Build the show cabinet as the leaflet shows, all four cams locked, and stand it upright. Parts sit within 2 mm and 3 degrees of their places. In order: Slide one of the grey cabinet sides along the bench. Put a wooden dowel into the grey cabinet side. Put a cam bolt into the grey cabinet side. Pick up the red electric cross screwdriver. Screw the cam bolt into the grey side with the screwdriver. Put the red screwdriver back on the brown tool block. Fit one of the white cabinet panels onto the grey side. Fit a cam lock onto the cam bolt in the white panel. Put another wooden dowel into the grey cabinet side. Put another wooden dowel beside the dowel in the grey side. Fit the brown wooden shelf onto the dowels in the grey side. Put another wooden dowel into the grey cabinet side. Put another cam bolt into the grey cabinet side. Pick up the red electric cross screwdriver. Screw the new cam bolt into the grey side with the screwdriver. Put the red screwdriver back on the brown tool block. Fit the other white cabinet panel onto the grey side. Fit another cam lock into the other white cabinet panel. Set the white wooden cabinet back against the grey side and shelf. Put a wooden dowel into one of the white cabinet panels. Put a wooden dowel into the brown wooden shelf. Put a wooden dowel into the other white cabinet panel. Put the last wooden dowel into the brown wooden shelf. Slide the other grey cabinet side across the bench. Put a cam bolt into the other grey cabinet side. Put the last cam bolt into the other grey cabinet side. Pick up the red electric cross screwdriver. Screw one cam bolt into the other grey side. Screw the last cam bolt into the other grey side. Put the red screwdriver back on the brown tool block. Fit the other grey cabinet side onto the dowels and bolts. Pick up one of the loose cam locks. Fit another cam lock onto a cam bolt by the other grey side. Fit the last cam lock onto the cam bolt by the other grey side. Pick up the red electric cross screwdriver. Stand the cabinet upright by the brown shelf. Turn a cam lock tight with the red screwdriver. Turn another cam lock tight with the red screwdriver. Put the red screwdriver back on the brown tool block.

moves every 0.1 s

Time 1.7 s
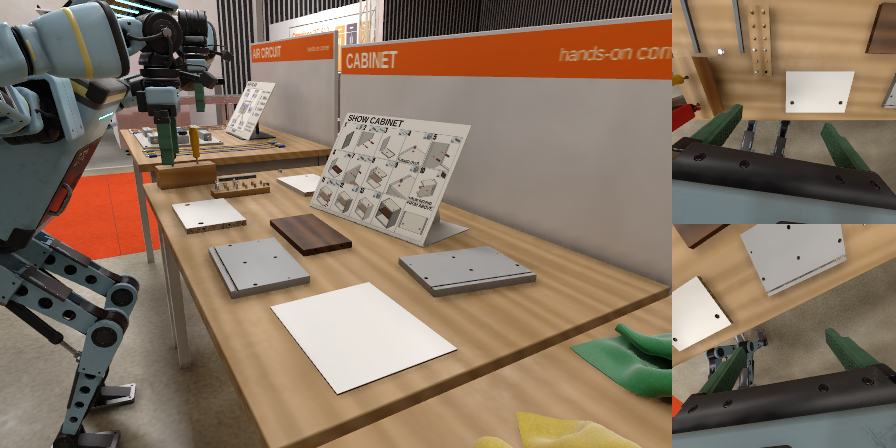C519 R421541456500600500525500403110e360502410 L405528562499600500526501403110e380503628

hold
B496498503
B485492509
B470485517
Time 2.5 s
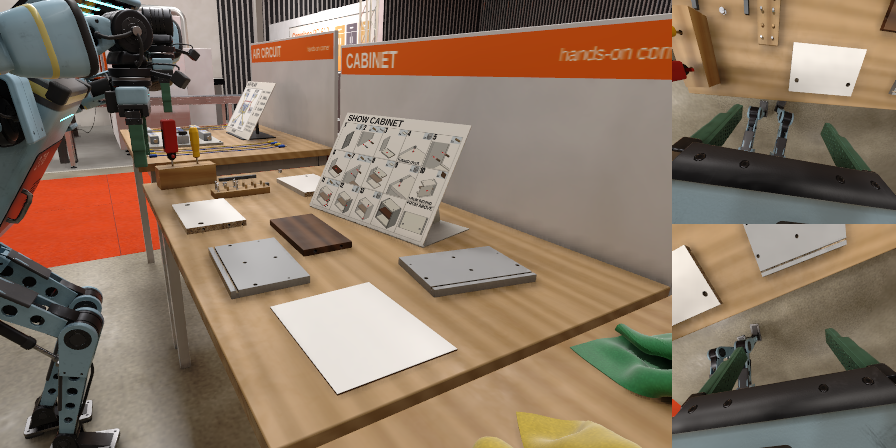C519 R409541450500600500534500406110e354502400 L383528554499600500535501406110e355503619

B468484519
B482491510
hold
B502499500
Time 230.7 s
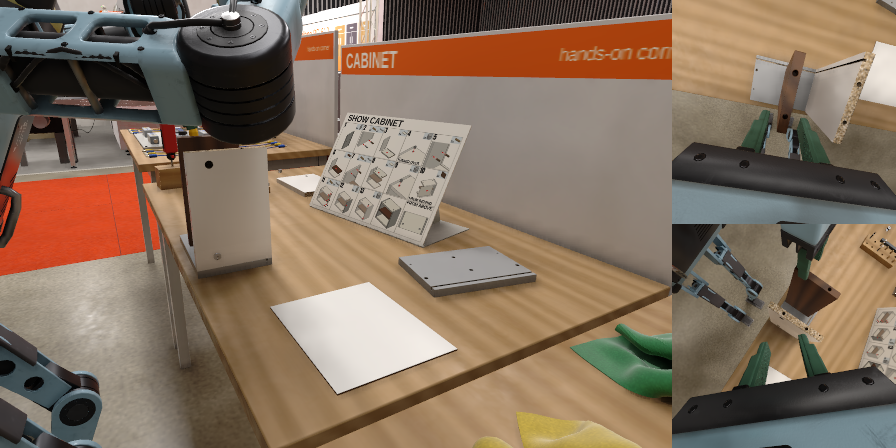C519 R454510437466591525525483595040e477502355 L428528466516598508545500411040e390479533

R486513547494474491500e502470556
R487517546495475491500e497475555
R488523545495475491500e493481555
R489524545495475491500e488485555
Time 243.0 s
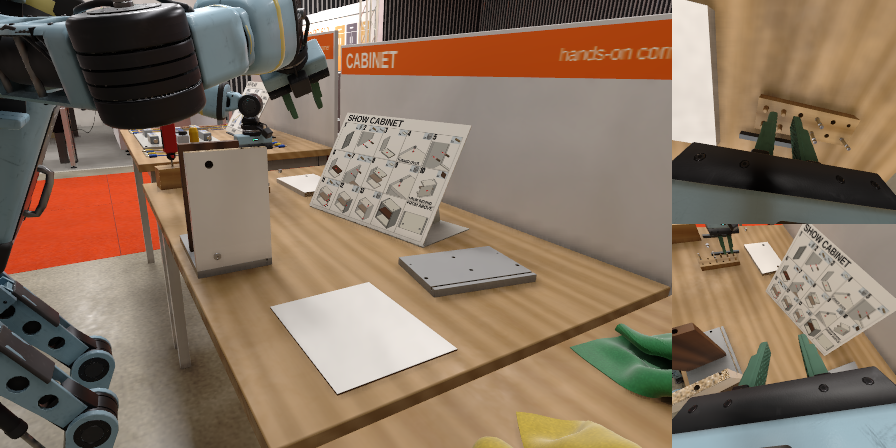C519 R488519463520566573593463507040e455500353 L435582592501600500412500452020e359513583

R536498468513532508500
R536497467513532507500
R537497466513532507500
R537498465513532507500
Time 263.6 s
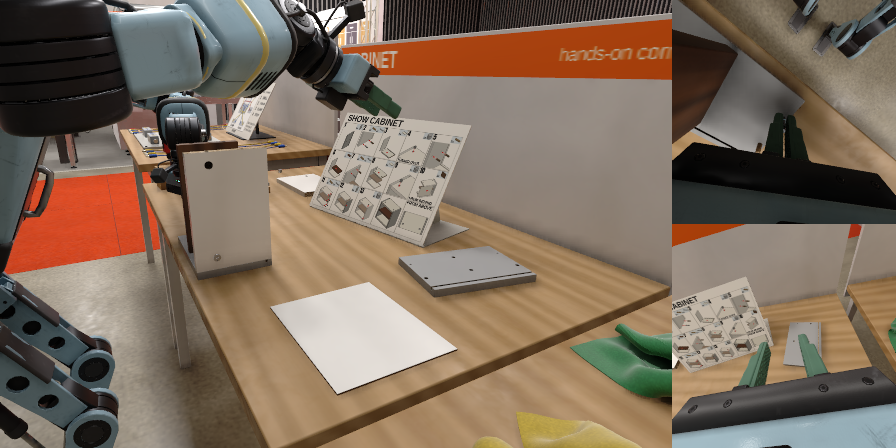C519 R521517432573550547554500416040e444500339 L417589486499600499420500560005e388520557

hold
hold
hold
L500494500
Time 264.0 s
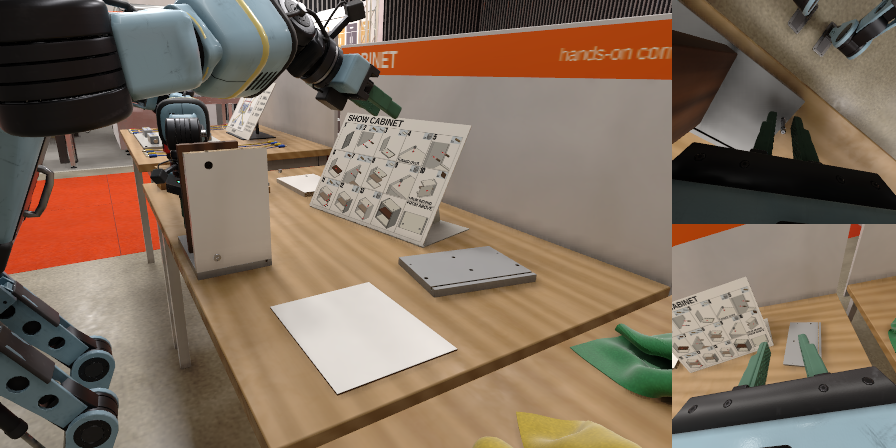C519 R521517432573550547554500416040e444500339 L417589486499600499420500560022e388520557

L500485501
L500478501e503485502
L500477500
L500482499
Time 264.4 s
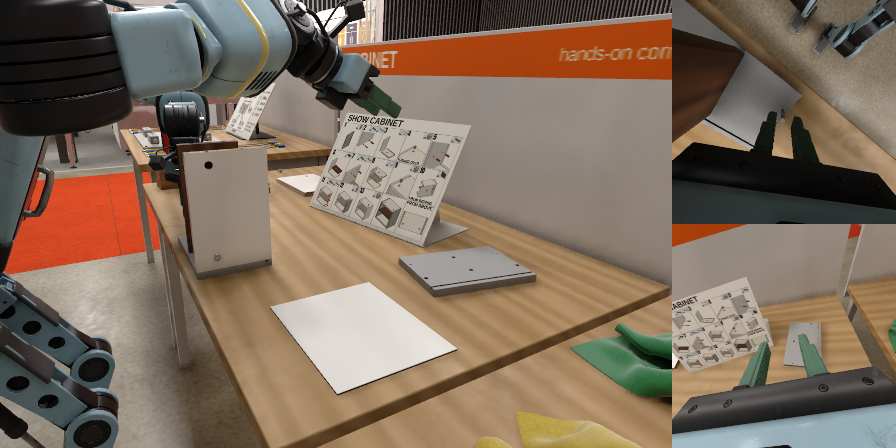C519 R521517432573550547554500416040e444500339 L417581486499600499420500560022e389515558

L500492500
hold
hold
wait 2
B499501500
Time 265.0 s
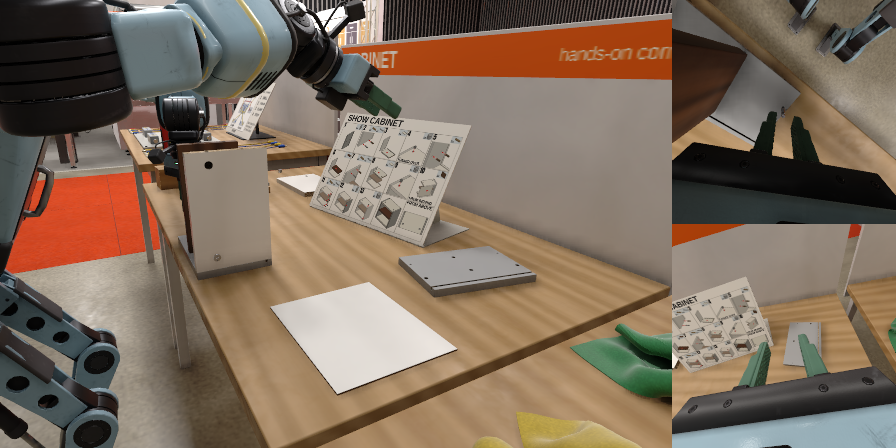C519 R521517432573550547554500416040e444500339 L417579486499600499420500560022e389514559

B497504500
B494509500
B491515500
B489519500
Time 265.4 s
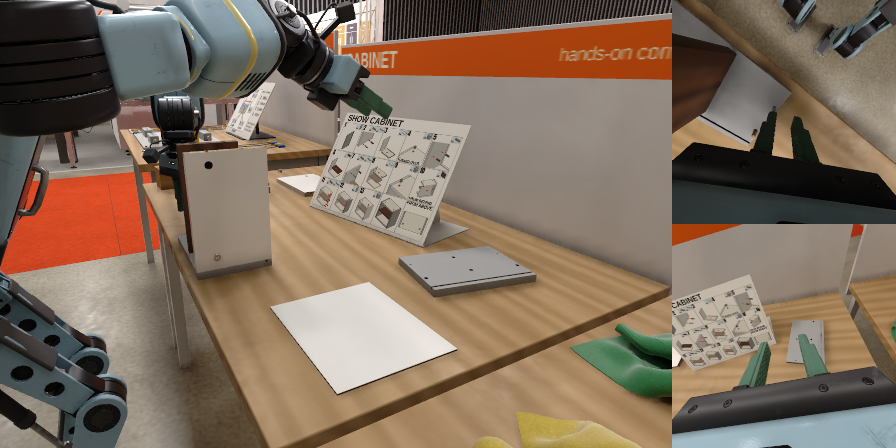C519 R516517434573550547554500416040e440500341 L412579489499600499420500560022e386514560

B486523500
B483527500
B481531500
B480533500
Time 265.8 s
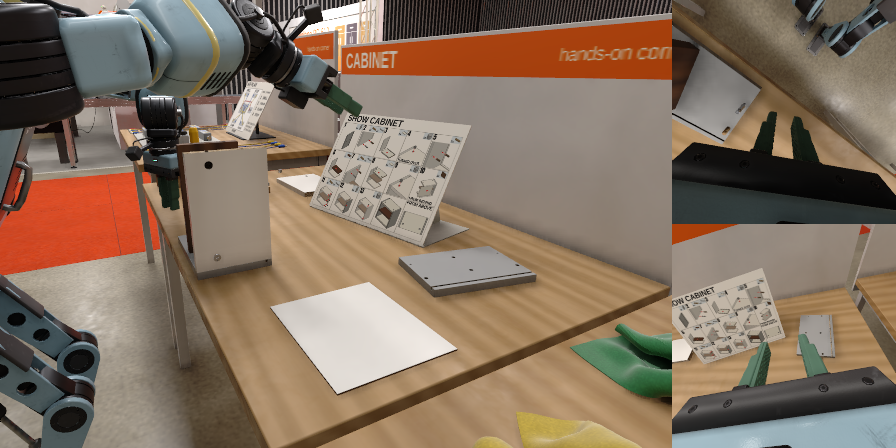C519 R504517442573550547554500416040e429500348 L400579496499600499420500560022e374514567

B479535500
B478537500
B477537500
B477537500
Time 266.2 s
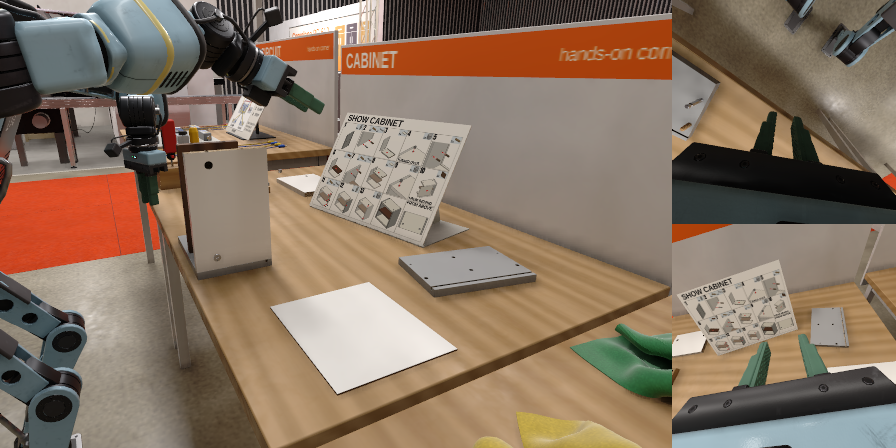C519 R488517451573550547554500416040e413500357 L384579506499600499420500560022e358514577

B477537500
B478536500
B480533500
B481530499
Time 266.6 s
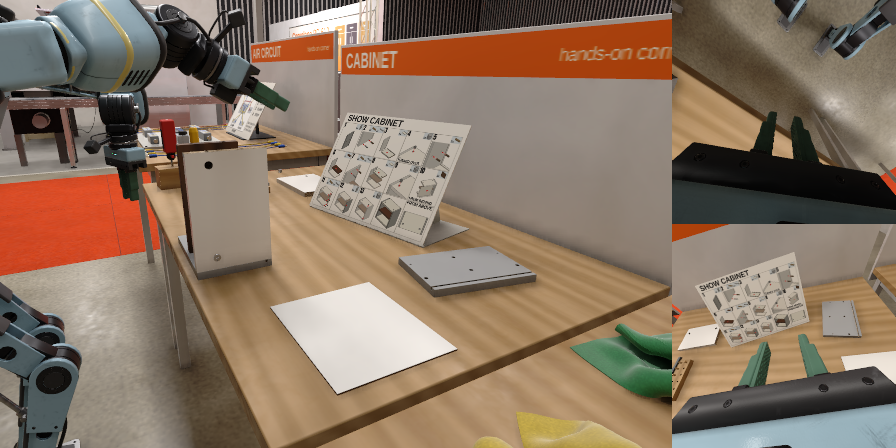C519 R472517460573550547554500416040e397500366 L368579515499600499420500560022e343514586

B483527499
B485524500
B488520500
B491516500
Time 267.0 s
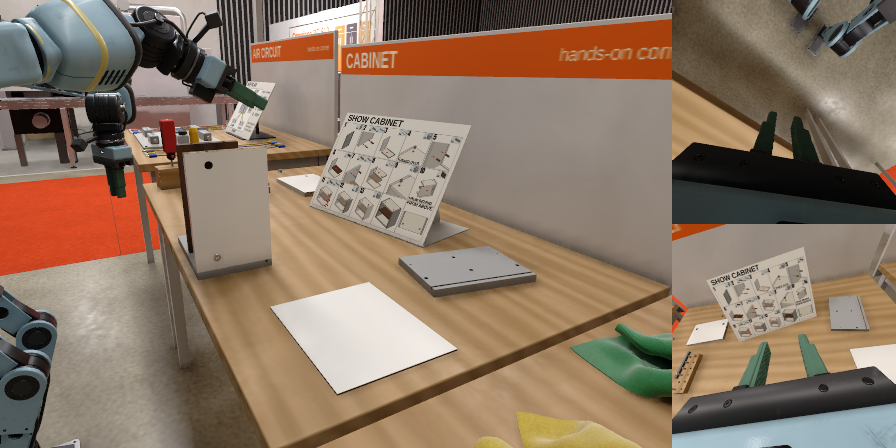C519 R463517465573550547554500416040e386500372 L359579520499600499420500560022e332514592

B494511500
B496505500
hold
hold
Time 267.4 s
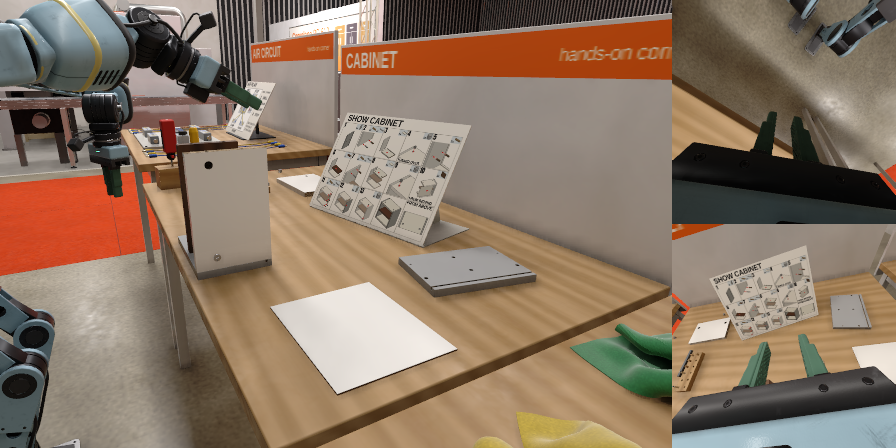C519 R460517467573550547554500416040e383500374 L356579521499600499420500560022e329514593

hold
hold
hold
hold
hold
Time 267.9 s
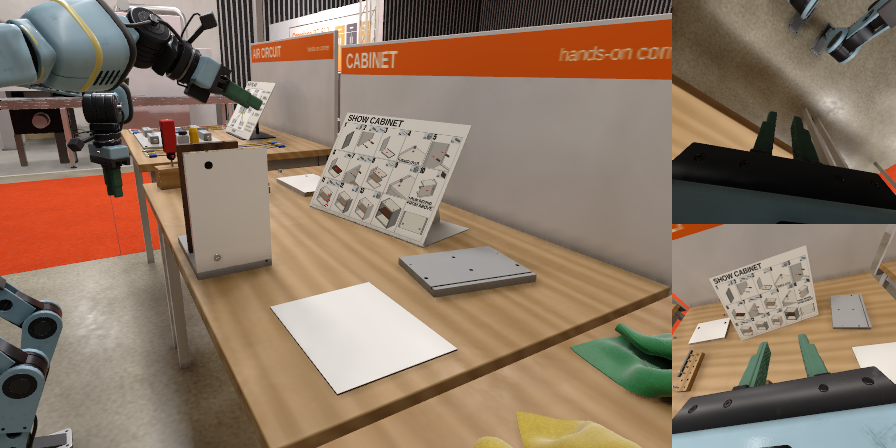C519 R460517467573550547554500416040e383500374 L356579521499600499420500560022e329514593

hold
hold
L501493503500497500540
L503484507500493499540
L506470514500487499540
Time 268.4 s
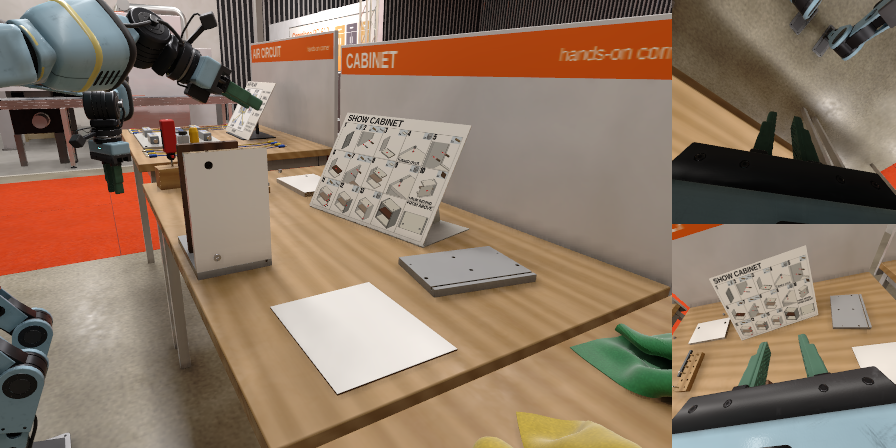C519 R460517467573550547554500416040e383500374 L357576522500600499417500556022e329512595

L507459520500482499540
L509455525499478498540
L510458528499475498535
L510464532499471498500
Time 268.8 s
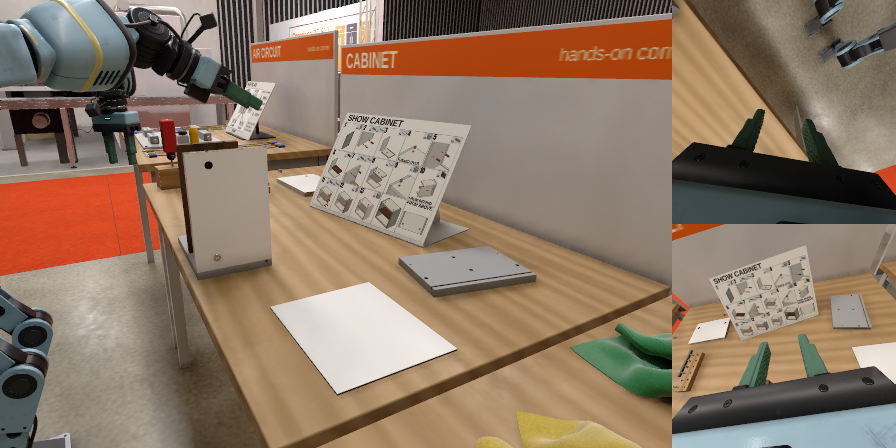C519 R460517467573550547554500416040e383500374 L361558533503600499404503528060e324503602

L510472535499468497500e481482519
L510478538499467497500
L509481540499466496500
L507483541498466496500
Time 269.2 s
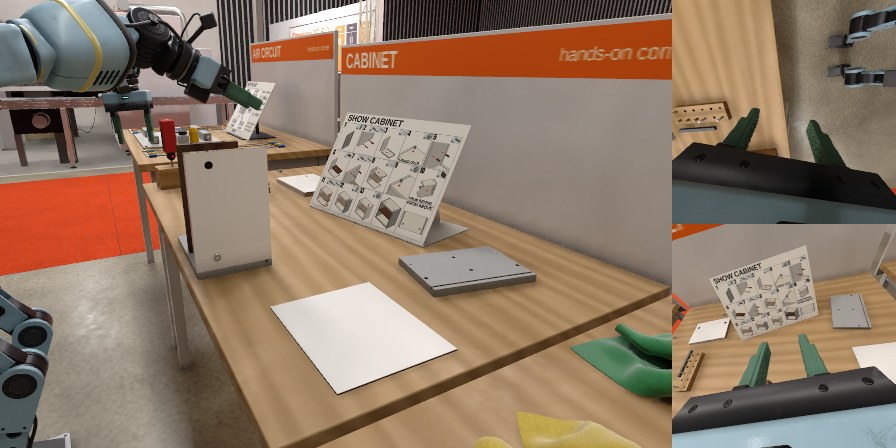C519 R460517467573550547554500416040e383500374 L364548547507600499401507485067e314498611

L506483541498466496500
L504483541498466496500
L502483540498466495500e474491515
L501482541498466495500e472491515
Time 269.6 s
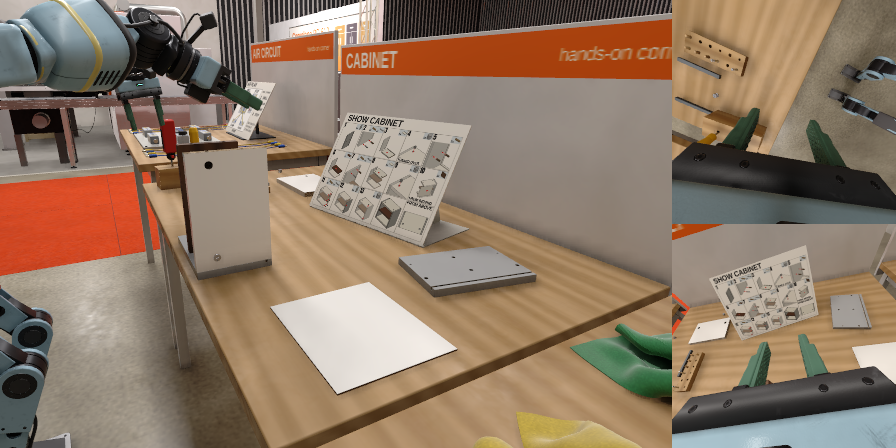C519 R460517467573550547554500416040e383500374 L366541564513599502422511438067e303495618

L499481541497466495500e472491513
L497481541497466494500e473494511
L495481541497466494500e473494510
L494481541497467493500
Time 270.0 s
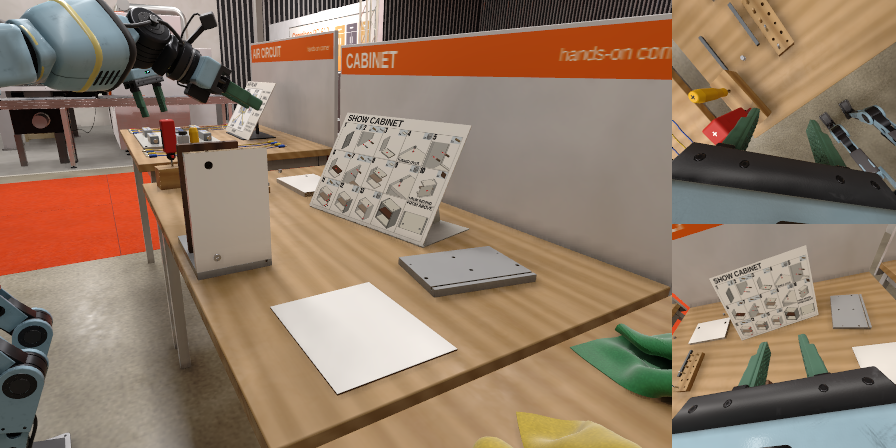C519 R460517467573550547554500416040e383500374 L365532584520598507470513406067e290492623

L492484540496467493500
L490492540496467492500
L489501539496467492500
L488515537496469492500
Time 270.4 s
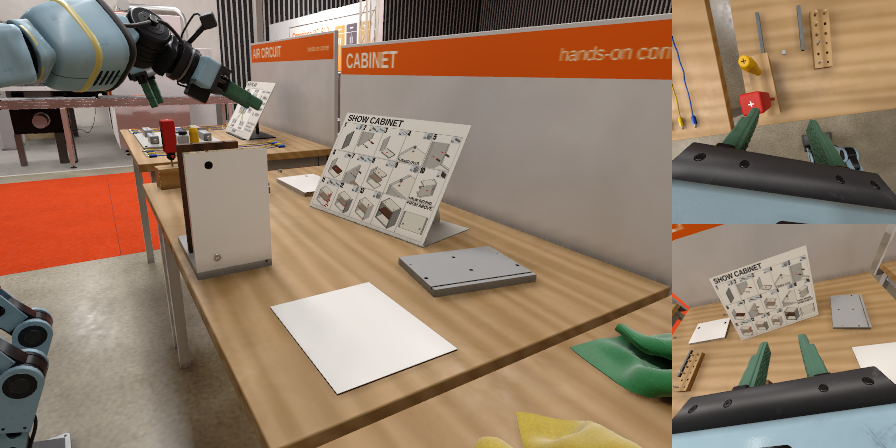C519 R460517467573550547554500416040e383500374 L361528602526596513520507402067e278492626

L487525533496472493500
L490524524497479495500
L494517515498487496500
L497509507500494498500
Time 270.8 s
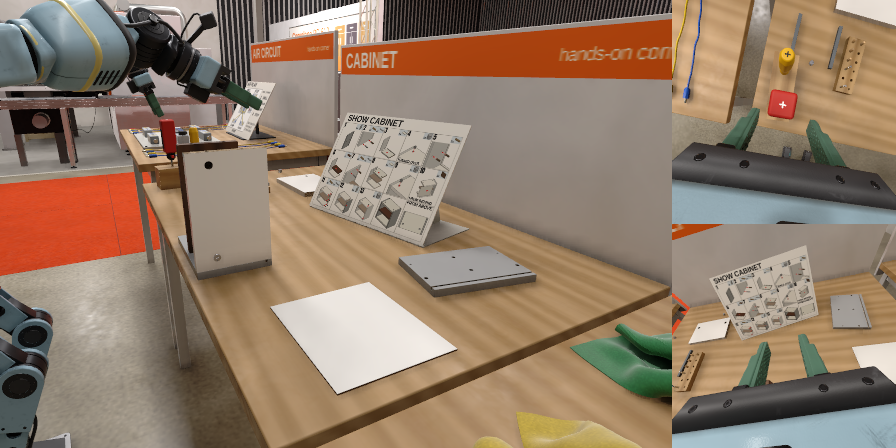C519 R460517467573550547554500416040e383500374 L357536612529594517549501413067e268497627

hold
L500500500500500500500
hold
hold
L502505500500501500500
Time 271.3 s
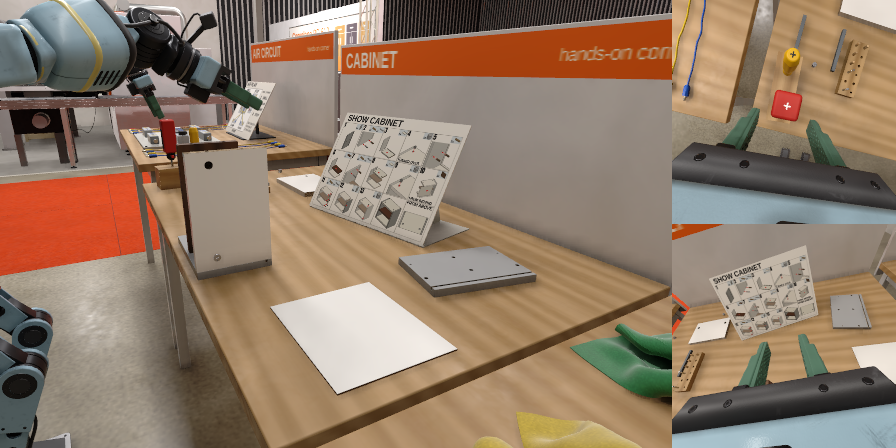C519 R460517467573550547554500416040e383500374 L356538613530594518552500414067e267497627

L504512501
L507522503499501500500e502504500
L509530505
L511533506
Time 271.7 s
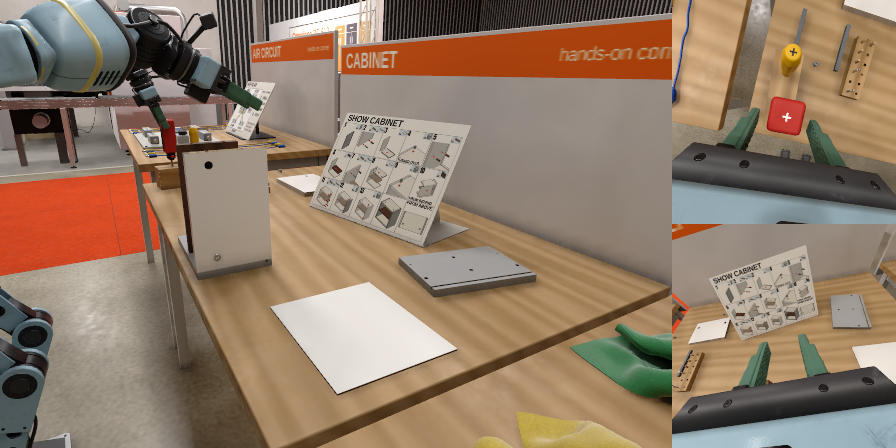C519 R460517467573550547554500416040e383500374 L359548615530594517551499414067e268499627

L511534506
L509528505
L506520503
L503510502
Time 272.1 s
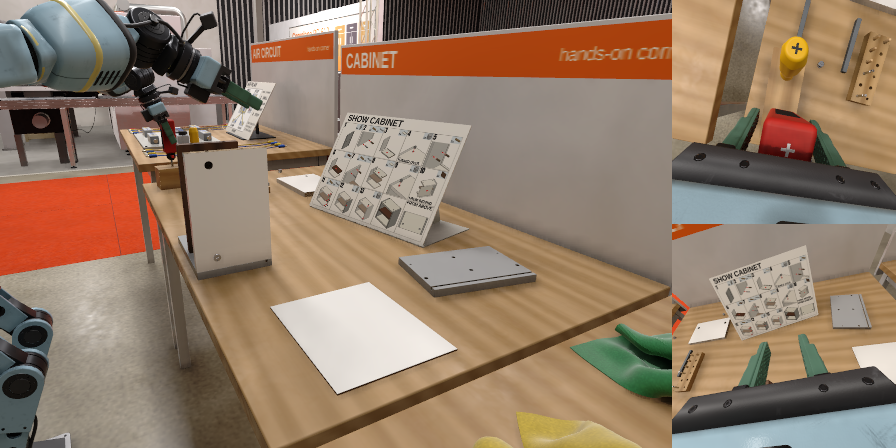C519 R460517467573550547554500416040e383500374 L363558616530594517550499414067e271504627

L501504501
hold
hold
L500499500500500500460
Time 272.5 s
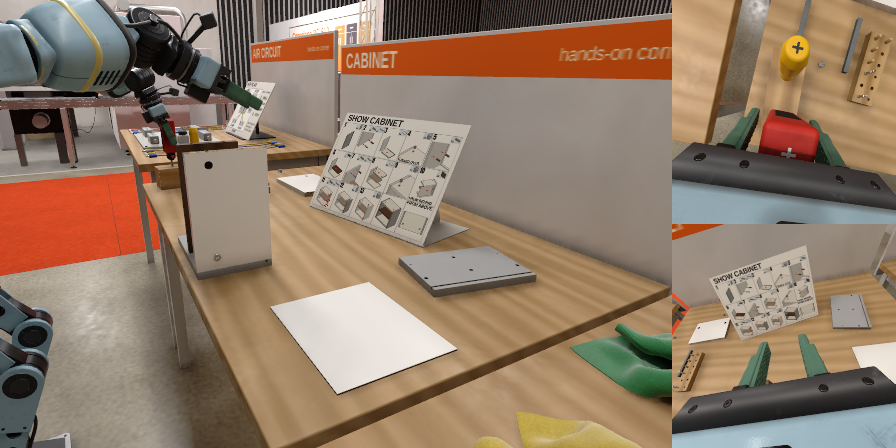C519 R460517467573550547554500416040e383500374 L363559617530594517550499414067e271504626

L500499500500500500460
L500500500500500500460
L500500500500500500460
L500500499500501500490
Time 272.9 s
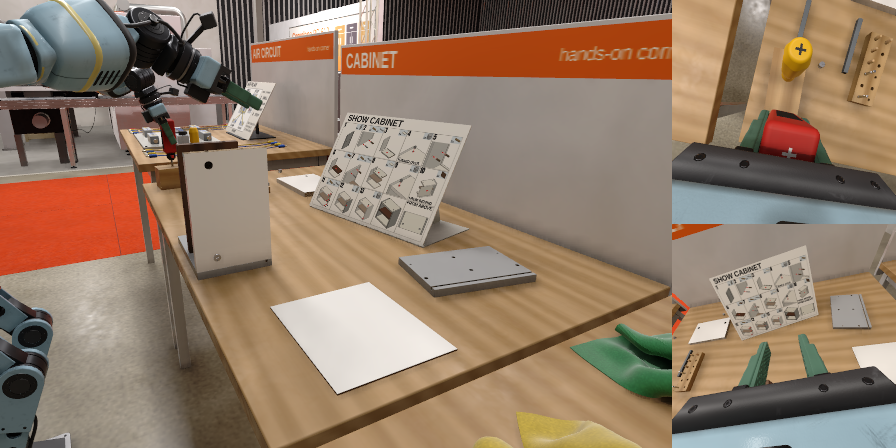C519 R460517467573550547554500416040e383500374 L363559617530594517551500414042e271504626

L500500499500501500490
L500500500500500500490
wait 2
L500494500
L500486500
